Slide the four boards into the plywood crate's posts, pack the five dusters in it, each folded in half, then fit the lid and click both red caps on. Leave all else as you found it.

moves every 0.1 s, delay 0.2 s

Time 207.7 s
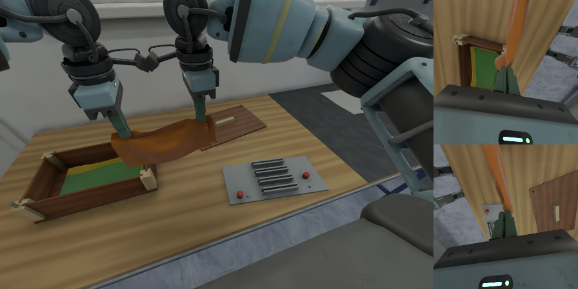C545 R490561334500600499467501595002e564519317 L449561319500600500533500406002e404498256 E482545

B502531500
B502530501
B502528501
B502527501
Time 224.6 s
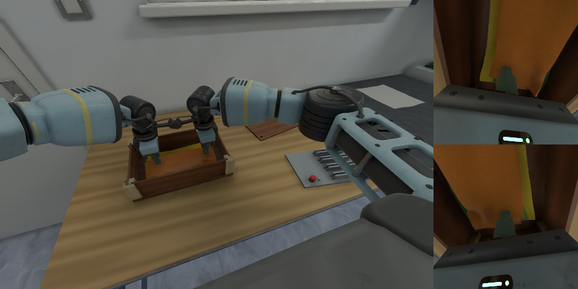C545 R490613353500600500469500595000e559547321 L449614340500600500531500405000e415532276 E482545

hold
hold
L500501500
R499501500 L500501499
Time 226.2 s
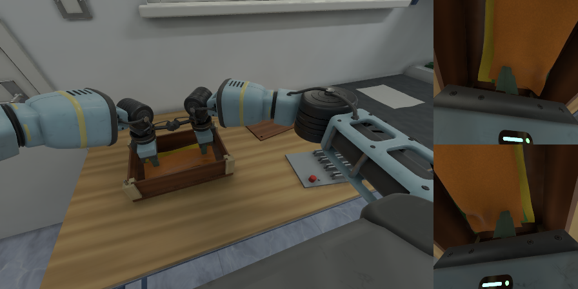C545 R488614353500600500469500595000e557548321 L447614338500600500531500405000e413531275 E482545

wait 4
R500499500 L500499500
R499499500 L499499499
R498499500 L499499498
R498500500 L498500498
R498500500 L498500498
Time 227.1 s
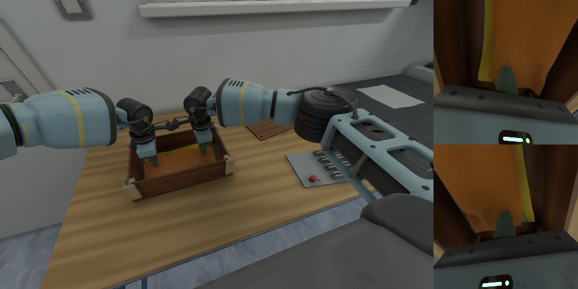C545 R488614353500600500469500595000e557548321 L447614338500600500531500405000e412531275 E482545

R498500500 L499500498
R498500500 L499500497
R498500500 L498500497
R498500500 L498500498
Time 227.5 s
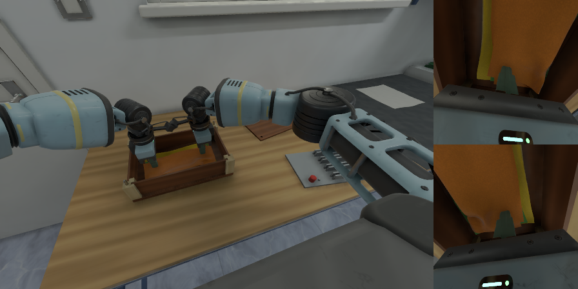C545 R487614353500600500469500595000e556548321 L447614337500600500531500405000e411530274 E482545

R498500500 L499500498
R498500500 L499500498
hold
R499500500
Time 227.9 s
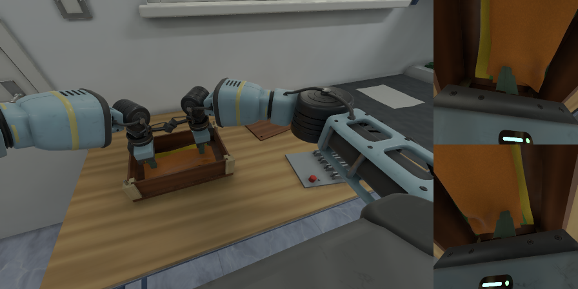C545 R486614353500600500469500595000e555548321 L446614336500600500531500405000e410530274 E482545

hold
hold
R500497500 L500498500
R500493501 L500496500
R500492504 L502495502
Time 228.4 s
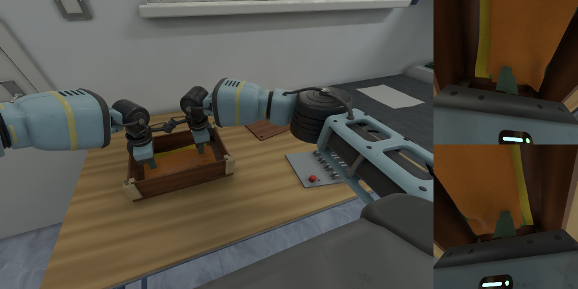C545 R485614353500600500469500595000e554548320 L446614336500600500531500405000e410529274 E482545

R500493508 L504496504
R499495512 L505498506
R498498515 L505500507
R498501516 L506501507
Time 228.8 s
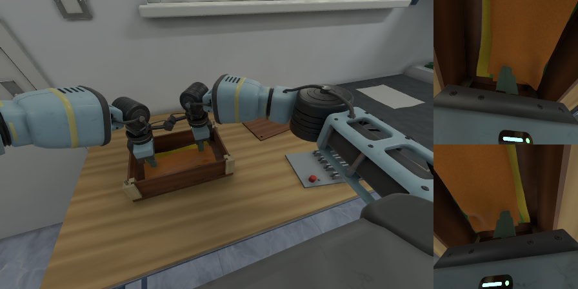C545 R485611355500600500469500595000e554546320 L447612337500600500531500405000e411529274 E482545

R498502515 L506501507
R499505511 L504503505
R500508505 L502504504
R500509502 L501504502
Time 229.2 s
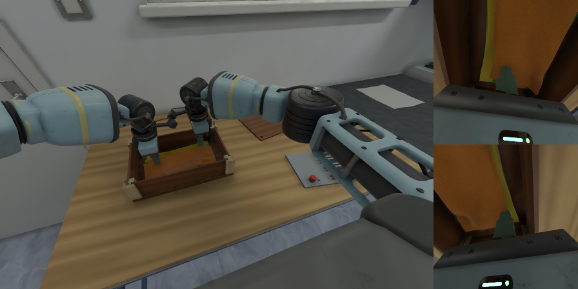C545 R485610362500600500469500595000e549547320 L449612340500600500531500405000e414531276 E482545

R500506501 L501503501
R500503500 L500502500
hold
hold
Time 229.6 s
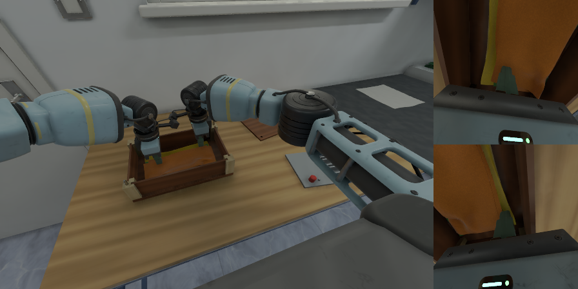C545 R485614363500600500469500595000e547549319 L450614341500600500531500405000e416532276 E482545

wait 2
R500501500
hold
R500502500
R500502500
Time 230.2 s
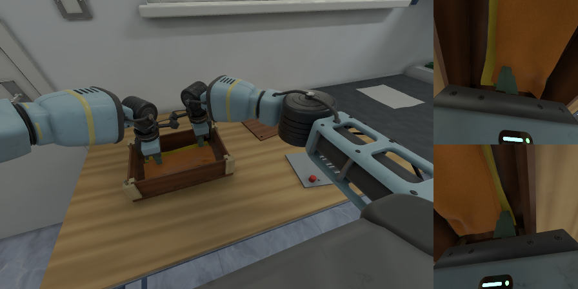C545 R485614363500600500469500595000e547549319 L450614341500600500531500405000e416532276 E482545

R500502500
hold
R500502500
hold
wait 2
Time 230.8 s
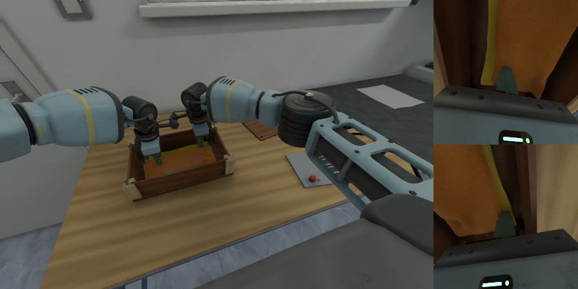C545 R485615363500600500469500595000e547550319 L450614341500600500531500405000e416532276 E482545

hold
L500501500
hold
hold
hold
hold
L500501500
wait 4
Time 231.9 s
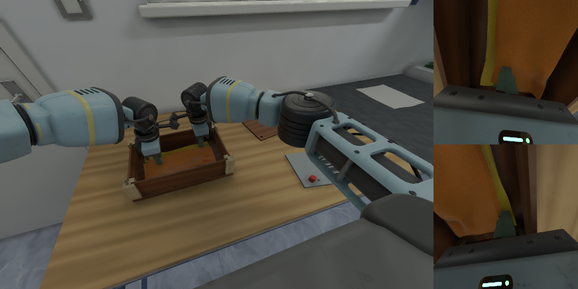C545 R485615363500600500469500595000e547550319 L450615341500600500531500405000e416532276 E482545

hold
L499501499
L498501499
L498501499
L498500498
L498500498
L498501498
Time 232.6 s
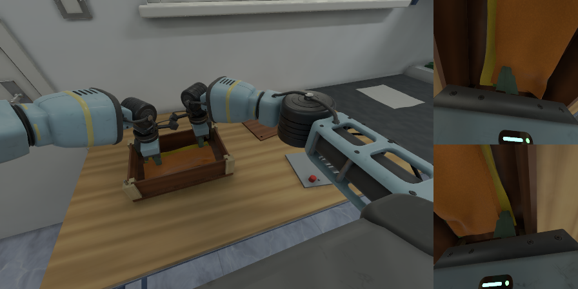C545 R485615363500600500469500595000e547550319 L449615340500600500531500405000e415532276 E482545

L498501498
L497501499
L497501499
L498501498
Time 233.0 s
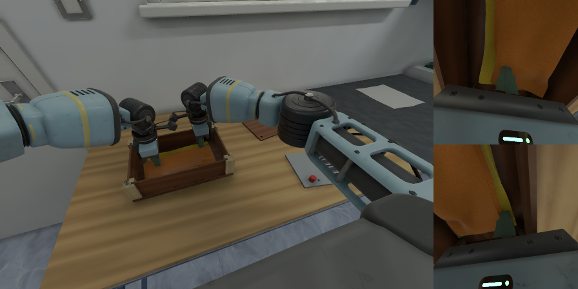C545 R485615363500600500469500595000e547550319 L448615339500600500531500405000e414532276 E482545

L498500498
L498500498
L498501498
L498501499
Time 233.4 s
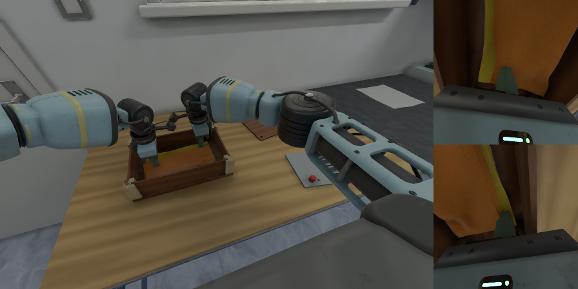C545 R485615363500600500469500595000e547550319 L447615338500600500531500405000e413531275 E482545

L498500499
L498500499
hold
hold
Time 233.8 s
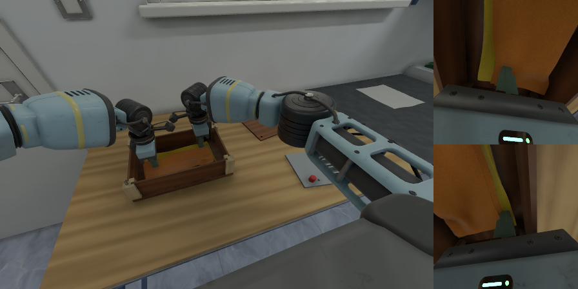C545 R485615363500600500469500595000e547550319 L447615338500600500531500405000e412531275 E482545

hold
hold
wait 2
R500495500 L500496500
R500488500500500500510 L500490500
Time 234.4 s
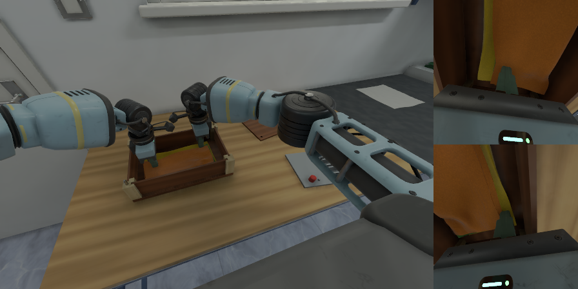C545 R485615363500600500469500595000e547550319 L447615338500600500531500405000e412531275 E482545

R500481500501500500506 L500484500
R500475500501500500505 L500480500500500500510
R500472500 L500478500500500500509
R501472499499500500518 L501477500500500500510
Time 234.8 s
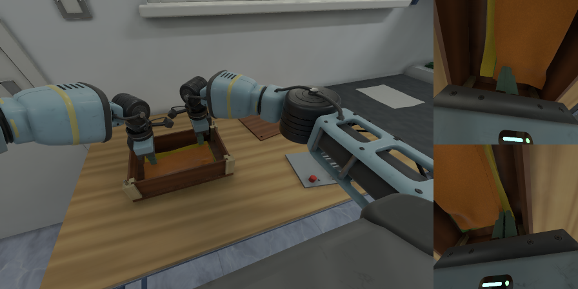C545 R484609363500600501469499595002e548547319 L446610338500600500531500405000e411529274 E482545

R501473495 L501477499
R502474490500500500504 L500476499499500500507
R503478483 L499477496
R504482478500500500505 L499478494500500500506
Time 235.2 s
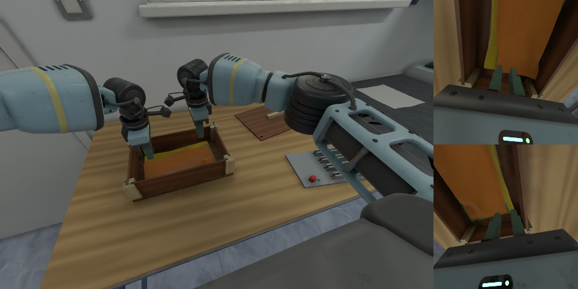C545 R485597362500600500469500595026e549541320 L447599337500600500531500405022e411523272 E482545

R504485475 L499480491
R504486476500500500503 L498480488500500500505
R504488478 L498483488
R503489481 L497486490
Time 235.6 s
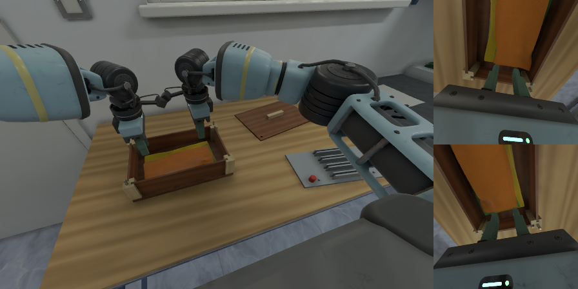C545 R486589352500600501469499595034e556536320 L446590334500600500531500405034e409518270 E482545

R502492485499500500500 L498489493
R502494490 L499493495
R501497495 L500496497
L500499499500500500503
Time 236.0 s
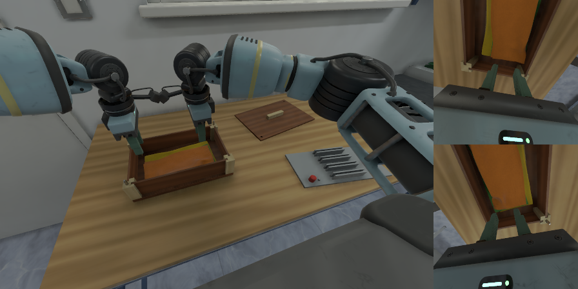C545 R488584344500600501469499595034e561533321 L445584330500600500531500405034e405513266 E482545

hold
hold
hold
hold
hold
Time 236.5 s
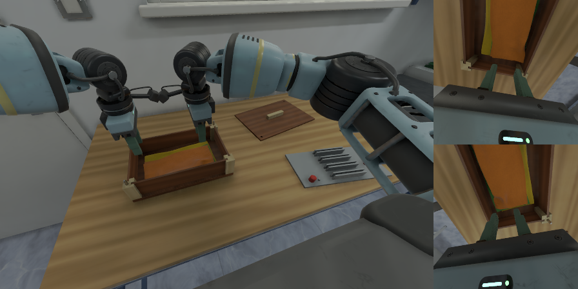C545 R488584344500600500469500595034e562533320 L445584330500600500531500405037e405512265 E482545

B500499500
B500498500
B500497500
B501495500
B501494500
B500493500
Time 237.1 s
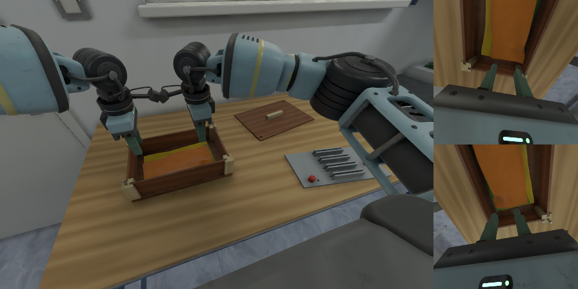C545 R488584344500600500469500595034e561533320 L445584330500600500531500405037e405512265 E482545

B500492500
B501491500
B501490500
L500500501 B501489500
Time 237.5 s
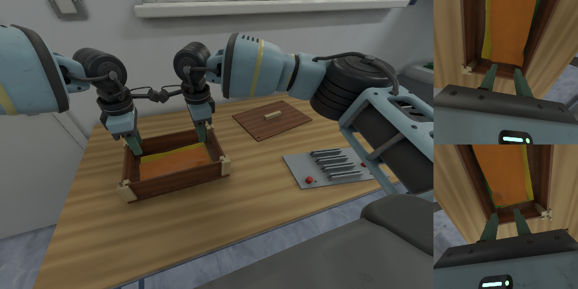C545 R488584344500600501469500595034e561533320 L445584330500600500531500405037e405513265 E482545

B501488500
B501486500
B501485500
B501484500
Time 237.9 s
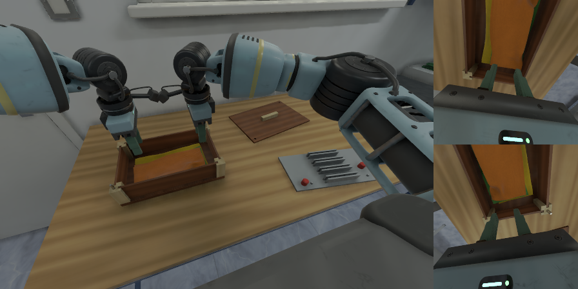C545 R488584344500600500469500595034e561533320 L445583330500600500531500405037e404512265 E482545

B501483500
B501483500
B502482500
B502480500
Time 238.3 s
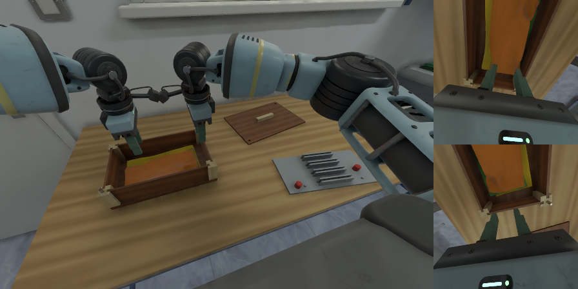C545 R488584344500600500469500595034e561533320 L445583330500600500531500405037e404512265 E482545

B501479500
B501478499
B502477499
B502476500
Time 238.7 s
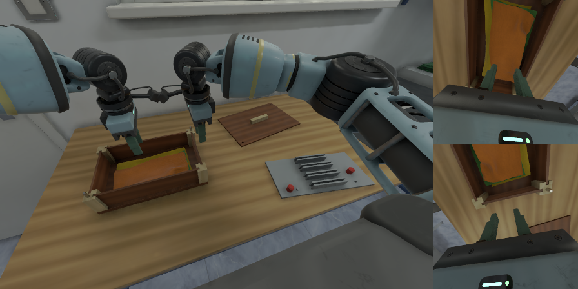C545 R488584344500600500469500595034e560533320 L445583330500600500531500405037e404512265 E482545

B502475500
B502475500
B502474500
B502473500
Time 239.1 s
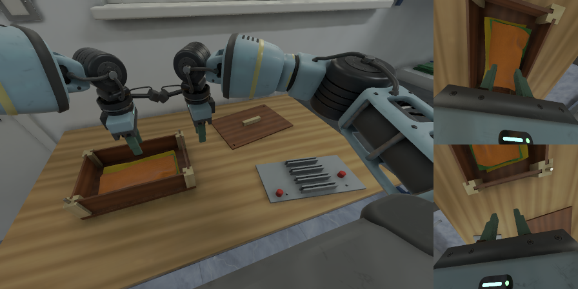C545 R488584344500600500469500595034e560533320 L445583330500600500531500405037e404512265 E482545

B502472500
B502471500
B502470500
B502469500
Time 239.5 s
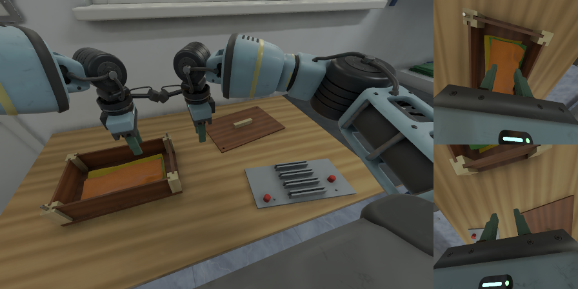C545 R488584344500600500469500595034e560533320 L445583330500600500531500405037e404512265 E482545

B502468500
B502468500
B503467500
B503467499
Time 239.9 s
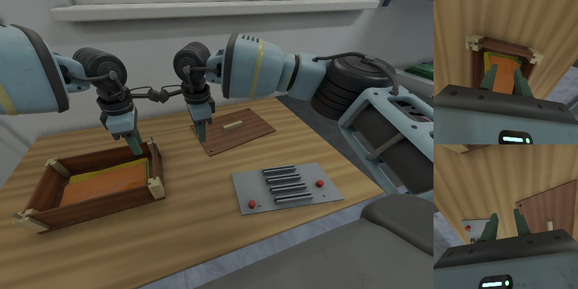C545 R488584344500600500469500595034e560533320 L445583330500600500531500405037e403512265 E482545

B503466499
B502465500
B502464500
B503464500
